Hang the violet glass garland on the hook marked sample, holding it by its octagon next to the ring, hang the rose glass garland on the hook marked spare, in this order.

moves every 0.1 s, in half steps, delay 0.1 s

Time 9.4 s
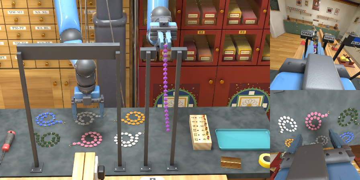C535 R453775604500600500400500492094e430729680 L523683583503500400400500497014e524736702

L456498497
L457500495
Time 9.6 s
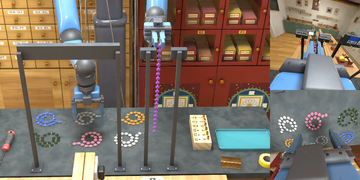C535 R453775604500600500400500492094e430729680 L518682583503500400400500497014e522736702

L455500494
L457498493
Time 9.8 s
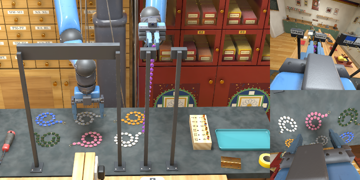C535 R453775604500600500400500492094e430729680 L513683582503500400400500497014e520735701

L474498496
hold
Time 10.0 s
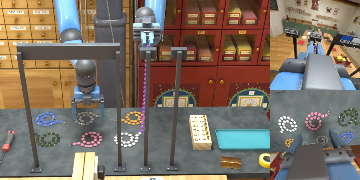C535 R453775604500600500400500492094e430729680 L509682582503500400400500497014e518735700

hold
hold
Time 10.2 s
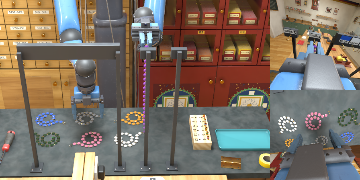C535 R453775604500600500400500492094e430729680 L508682582503500400400500497014e518735700

hold
L500500494
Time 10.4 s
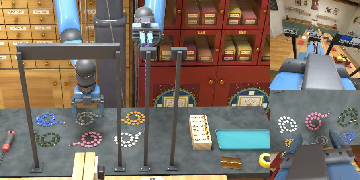C535 R453775604500600500400500492094e430729680 L509682582503500400400500497014e518735700

L499502487
L498506488
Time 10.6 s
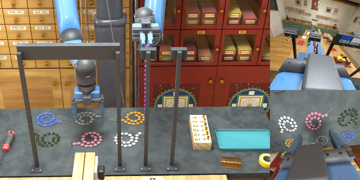C535 R453775604500600500400500492094e430729680 L509683581502500400400500498014e518735699

L499512493
L500518494
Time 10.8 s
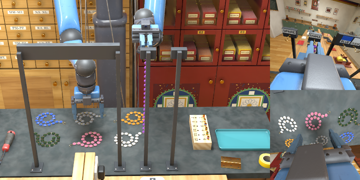C535 R453775604500600500400500492094e430729680 L508684579503500400400500497014e518734699

L501518492
L502518490
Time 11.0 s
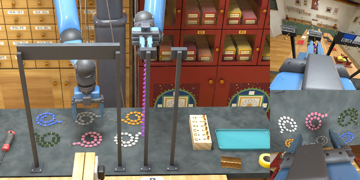C535 R453775604500600500400500492094e430729680 L508686578502500400400500498014e518735699

L501518487
L501514487
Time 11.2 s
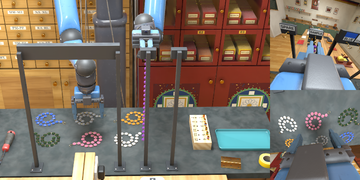C535 R453775604500600500400500492094e430729680 L509688577502500400400500498014e518735700

L501508487
hold
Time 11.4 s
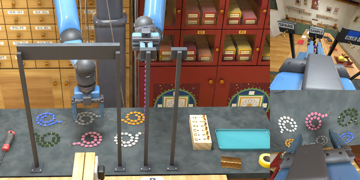C535 R453775604500600500400500492094e430729680 L509689576503500400400500497014e518735699

hold
hold
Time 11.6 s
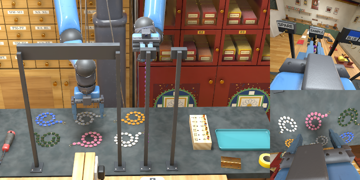C535 R453775604500600500400500492094e430729680 L509689575503500400400500497014e518734699

hold
hold
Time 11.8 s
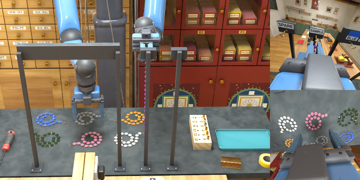C535 R453775604500600500400500492094e430729680 L509689575503500400400500497014e518734699

hold
hold
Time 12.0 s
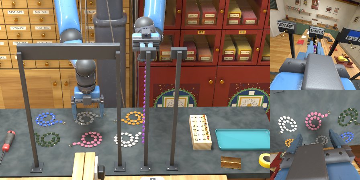C535 R453775604500600500400500492094e430729680 L509689575502500400400500498014e518734699

L499500502500500500521
hold
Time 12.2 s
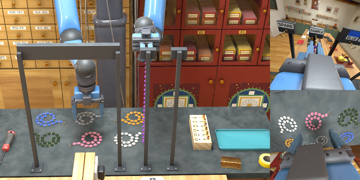C535 R453775604500600500400500492094e430729680 L509690575502500400400500498014e518734699

hold
hold
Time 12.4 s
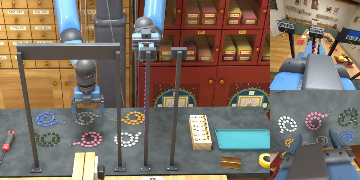C535 R453775604500600500400500492094e430729680 L509690575502500400400500498030e518735699

hold
hold
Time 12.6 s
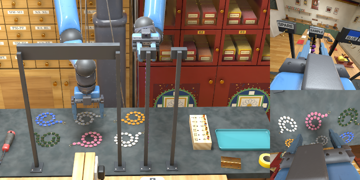C535 R453775604500600500400500492094e430729680 L509689575502500400400500498035e518735699

R496500498500504500497 L502500512
R490500494500514500500 L505500535
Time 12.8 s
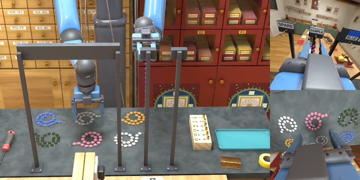C535 R453775604500600500400500492094e430729680 L509690576502500400400500498035e518735699

R481500488500524500500 L519502553
R476502486500532500500 L542506565
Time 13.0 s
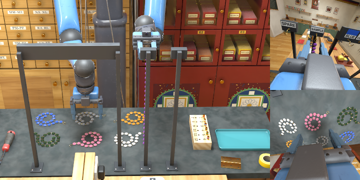C535 R451775603500600500400500499092e430728679 L510690580502500400400500498035e519736702

R475506483500536500497 L563512563
R475508483500536500500 L576516551
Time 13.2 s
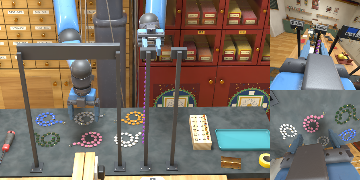C535 R448775601500600501401500512088e429728678 L515691588502500400400500498035e521738708

R475510483498536499497 L586516538
R476514484498538499500 L591516527
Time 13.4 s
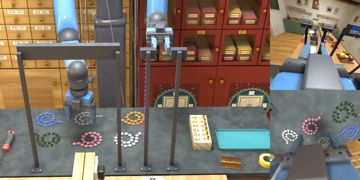C535 R446776599500600500404500526085e428727676 L524693593502500400400500498035e523739715

R478518485500538500497 L592518518
R480520485500536500500 L592520514
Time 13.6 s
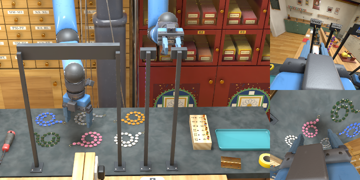C535 R443778597500600500409500541082e427727676 L534695596502500400400500498035e525740719

R481522488500536500497 L592518512500498500500
R483524489500538500500 L594518508
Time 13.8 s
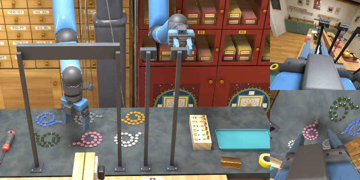C535 R441781596500600500415500553079e426726674 L545697597502500400400500498035e527740721

R485526489499538502497 L593518506
R487530490499536502500 L594518504
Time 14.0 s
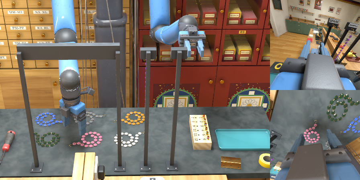C535 R439784594500600500424500565076e425725673 L555699598503500400400500497035e528740721

R488528493500532500497 L584516502
R492524494498526499500 L567514500
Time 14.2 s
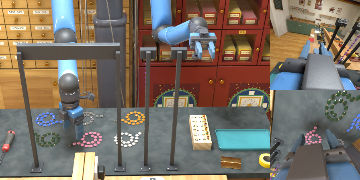C535 R438787593500600500434500575073e425725672 L565701599503500400400500497035e531740719

R495516496498518499497 L541508500
L517502501
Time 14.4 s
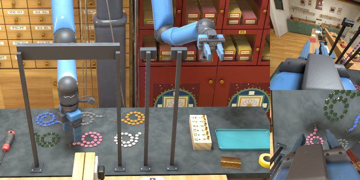C535 R437790593500600500441500581070e425725672 L572703598503500400400500497035e533740718

R497500501500500500497
hold
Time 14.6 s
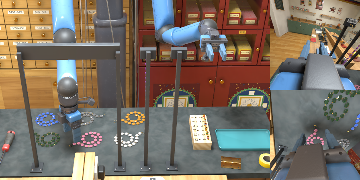C535 R437790593500600500442500582067e424724672 L573703598503500400400500497035e534739717

R499498502500500500497
hold
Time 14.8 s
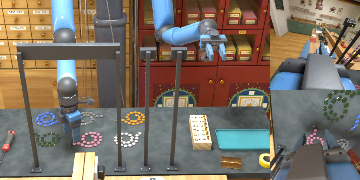C535 R436790593500600500442500581064e424724672 L573702599503500400400500497035e534739717

R502500501500500500497
hold
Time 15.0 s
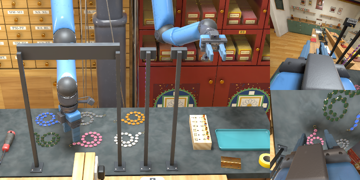C535 R437790593500600500442500582061e424725672 L573703598503500400400500497035e534739717

R500500500500500500497
R502500501
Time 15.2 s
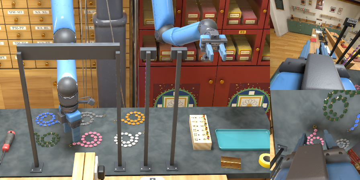C535 R437790593500600500442500582058e424725672 L573703598503500400400500497035e534739717

R502498501500500500497
hold
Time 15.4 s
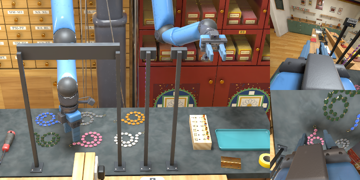C535 R437790593500600500442500582055e424724672 L573703598503500400400500497035e534739717

R500500500500500500497
hold
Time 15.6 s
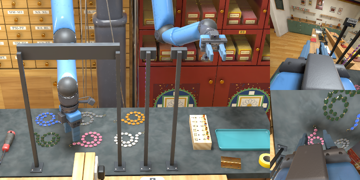C535 R437790593500600500442500582052e425724672 L573703598503500400400500497035e534739717

R500500500500500500497
R500498500
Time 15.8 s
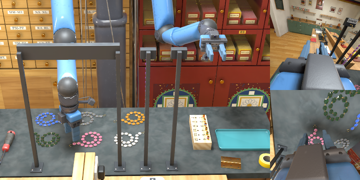C535 R437790593500600500442500582049e425724672 L573703598503500400400500497035e534739717

R500498500500500500497
hold
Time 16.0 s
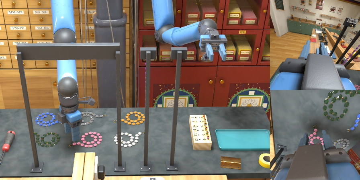C535 R437790593500600500442500582046e425724672 L573703598503500400400500497035e534739717

R500500500500500500497
hold
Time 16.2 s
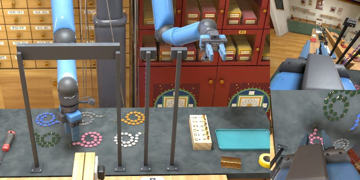C535 R437790593500600500442500582043e425724672 L573703598503500400400500497035e534739717

R499518502500498500497
R496542505500496500500
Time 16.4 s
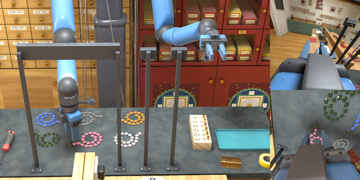C535 R437790593500600500442500581040e425724672 L573703598503500400400500497035e534739717

R496548505500496500500
R499540502
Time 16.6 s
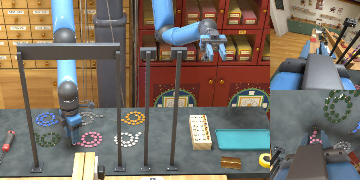C535 R437796593500600500441500580040e424724671 L573703598503500400400500497035e534739717

R500528500
R500518500
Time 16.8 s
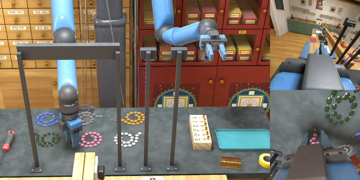C535 R437800593500600500440500580040e425724671 L573703598503500400400500497035e534739717

R500508500
hold
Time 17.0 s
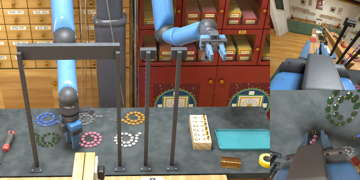C535 R437802593500600500440500580040e425723670 L573703598503500400400500497035e534739717

R499500502
R499500502500500500497
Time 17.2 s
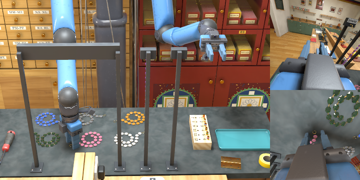C535 R437802593500600500440500580040e425723670 L573703598503500400400500497035e534739717

hold
hold
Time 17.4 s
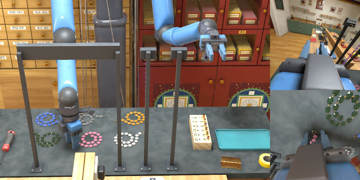C535 R436802593500600500440500580040e425723670 L573703598503500400400500497035e534739717

R500500500500500500497
hold
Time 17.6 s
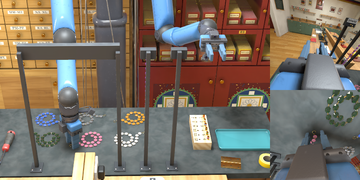C535 R436802593500600500440500580034e425723670 L573703598503500400400500497035e534739717

R500498500500500500497
hold
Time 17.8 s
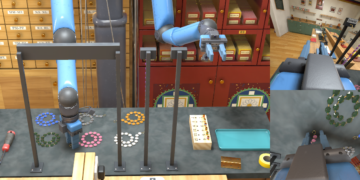C535 R436802593500600500440500580031e425723670 L573703598503500400400500497035e534739717

R500500500500500500497
hold
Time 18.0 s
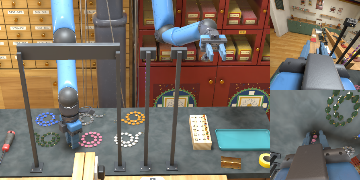C535 R436802593500600500440500580028e425723670 L573703598503500400400500497035e534739717

R499498502500500500497
R500498500
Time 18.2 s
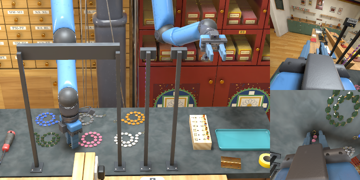C535 R436802593500600500440500580025e425723670 L573703598503500400400500497035e534739717

R500500500500500500497
hold
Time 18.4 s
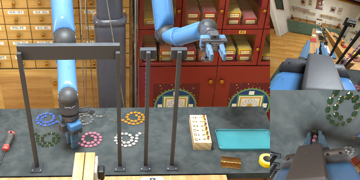C535 R436802593500600500440500580022e425723670 L573703598503500400400500497035e534739717

R499500502500500500497
hold
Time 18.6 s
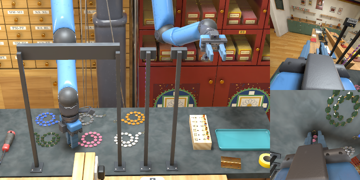C535 R436802593500600500440500580019e425723670 L573703598503500400400500497035e534739717

R500500500500500500497
hold
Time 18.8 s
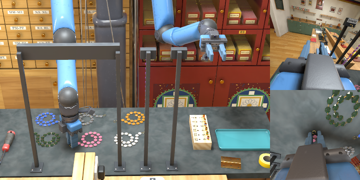C535 R436802593500600500440500580016e425723670 L573703598503500400400500497035e534739717

R500498500498500499497
hold
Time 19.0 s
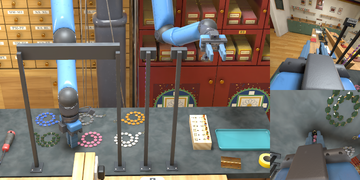C535 R436802593500600500440500580014e425723670 L573703598503500400400500497035e534739717

R499500502500500500497
hold
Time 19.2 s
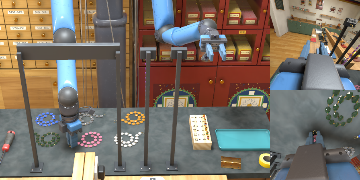C535 R436802593500600499440501580014e424724671 L573703598503500400400500497035e534739717

R500500500500500500497
hold
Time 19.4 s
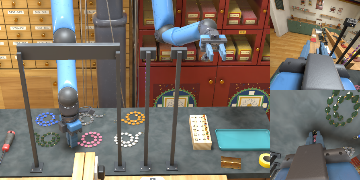C535 R436802593500600500440500580014e424724670 L573703598503500400400500497035e534739717

hold
R502486501
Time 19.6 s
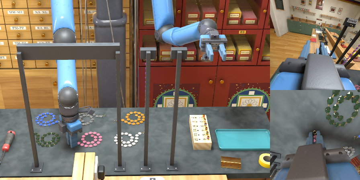C535 R436802593500600500440500580014e424723670 L573703598503500400400500497035e534739717

R504472502499498502500
R511450509491486511500
